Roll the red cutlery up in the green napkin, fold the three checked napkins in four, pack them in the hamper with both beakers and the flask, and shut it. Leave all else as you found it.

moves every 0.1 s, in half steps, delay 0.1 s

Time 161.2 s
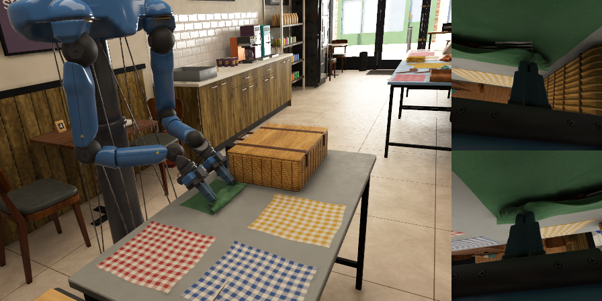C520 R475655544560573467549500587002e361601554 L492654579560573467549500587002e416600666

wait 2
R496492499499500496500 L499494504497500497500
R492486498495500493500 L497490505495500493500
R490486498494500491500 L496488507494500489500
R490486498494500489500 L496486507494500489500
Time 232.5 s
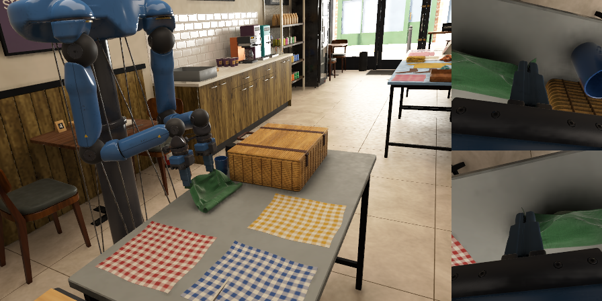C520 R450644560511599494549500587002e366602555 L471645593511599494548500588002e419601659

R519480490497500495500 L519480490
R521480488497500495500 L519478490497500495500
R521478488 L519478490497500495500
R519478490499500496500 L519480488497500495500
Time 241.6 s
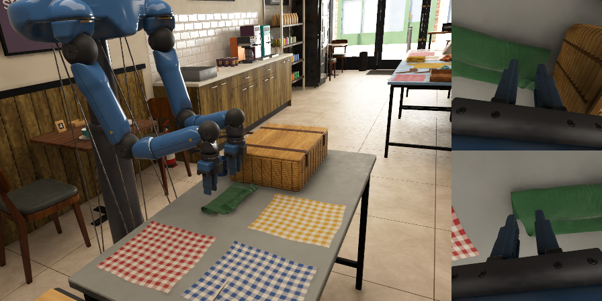C520 R472643538495600503549500587026e397599551 L495642577496600503549499587026e443599632

R459492510488500479500 L461494518488500479500
R468494507491500484500 L471494512491500484500
R478496506494500489500 L482496508494500489500
R487498501495500493500 L489498506495500493500
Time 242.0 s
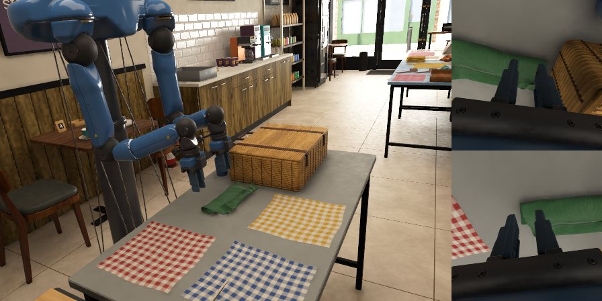C520 R462641541513599493549500587026e377602555 L486640582514599493548499587026e428602646

hold
hold
hold
hold
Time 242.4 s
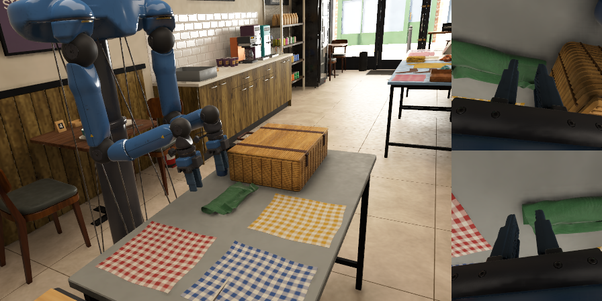C520 R461640541515599491549500587026e375602556 L485640582516598492548500588026e427602648

R500500500500496500500 L500500500500496500500
R502500500500490500503 L502500500500490500503
R502502498500484502500 L504500499500484500500
R505502497500480502507 L506500499500480500507
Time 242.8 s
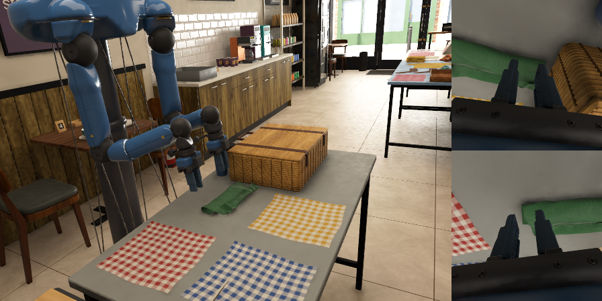C520 R461641541515599492546500589026e375602556 L485640582516598492545500589026e428602647

R507502497499476504500 L508502500500474500500
R507504495499472504510 L511502498500470500503
R507504495499468504500 L511502498500468498500
R507502495499468504503 L511502498500468498503
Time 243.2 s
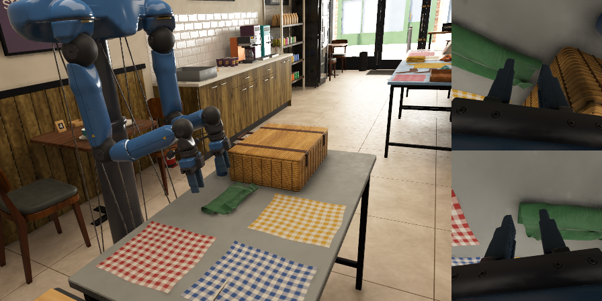C520 R462641540514599494529502596036e377602555 L487641582517598495527500596036e429602646

R507502495499468504500 L510502500500468500500
R507504495499468504504 L510500500500468500504
R507504497497468503500 L511500498500468498500
R507502497497468503503 L509502498500468498503
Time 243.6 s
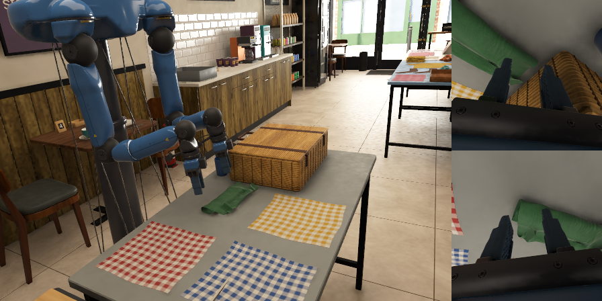C520 R464642539512599497501503600043e381602554 L490641582519598501499499600043e431601642

R507502495500468502500 L508502500500468500500
R507502495500470502503 L510500500500468500503
R507504495499470504500 L510502500500468500500
R507504495499468504504 L510502500500468498504
